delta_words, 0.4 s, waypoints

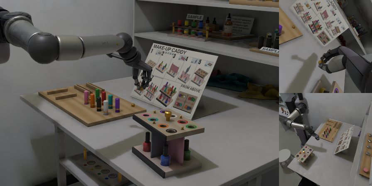R 13 377 1301, 0 100 0, 78 0 63, 8, tips 13 29 104, 20 51 105, 5 50 104, -9 35 47. Base. Camera 1327, 1 30 96, 100 -2 0

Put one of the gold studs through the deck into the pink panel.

R right 37 up 5 near 115 cw 2 close 8t501510497i499494498m500496498r500500500 B500500500
